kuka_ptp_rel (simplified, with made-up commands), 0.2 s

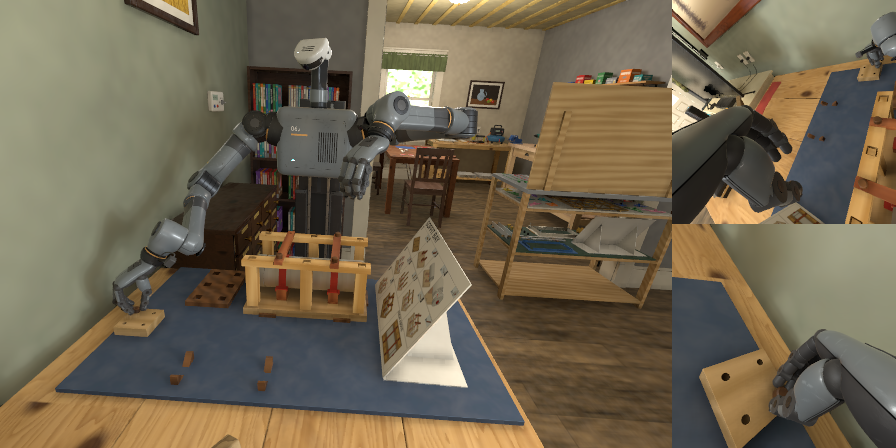R joints 20 41 -32 78 9 -74 88, 603 -417 772, 0 1 -100, 53 -85 -1, 12, tips 16 31 124, 24 58 125, 6 60 125, -14 58 121. L joints 67 86 -54 128 86 -58 27, 539 160 1124, 1 0 -100, -81 59 -1, 36, tips 17 -21 124, 26 -73 125, 6 -73 125, -15 -73 121. Torso joints 682. Base. Camera 1332 159 1322, -94 -5 -34, -7 100 5

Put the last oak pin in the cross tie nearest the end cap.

R: PTP_REL {A1 -0.03, A2 0.07, A3 0.08, A4 0.19, A5 0.04, A6 -0.13, A7 -0.05}
R: GRIP(0.0)
R: SET_thumb({thumb_x 1.2, thumb_y 11.6, thumb_z -3.4})
R: SET_index({index_x -1.1, index_y -6.2, index_z -2.3})
R: SET_middle({middle_x 0.0, middle_y -3.1, middle_z -1.8})
R: SET_ring({ring_x 0.5, ring_y -2.1, ring_z 0.0})
L: PTP_REL {A1 -0.01, A2 0.06, A3 0.02, A4 0.05, A5 0.02, A6 0.02, A7 0.01}
L: GRIP(35.9)
